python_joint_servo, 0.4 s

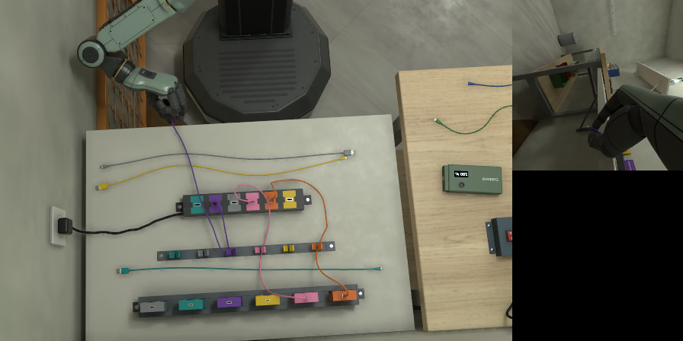R joints 64 17 55 59 -110 -165, 419 -241 826, 69 26 -67, -5 95 31, 0, tips 20 42 147, 22 70 149, 8 52 88, -13 48 78. Torso joints 761. Base. Camera 866 -53 2269, -20 1 -98, 5 100 0
arm.servo_j([1.125, 0.293, 0.964, 1.029, -1.922, -2.884])
arm.gripper.move(0.000)
arm.move_thumb(0.020, 0.042, 0.147)
arm.move_index(0.022, 0.070, 0.149)
arm.move_middle(0.008, 0.052, 0.088)
arm.move_ring(-0.013, 0.048, 0.078)
torso.move(0.761)
base.move(0.000, 0.000, 0.000)

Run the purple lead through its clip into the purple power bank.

arm.servo_j([1.134, 0.307, 0.916, 1.049, -1.927, -2.897])
arm.gripper.move(0.005)
arm.move_thumb(0.020, 0.039, 0.149)
arm.move_index(0.021, 0.073, 0.150)
arm.move_middle(0.008, 0.053, 0.090)
arm.move_ring(-0.013, 0.048, 0.080)
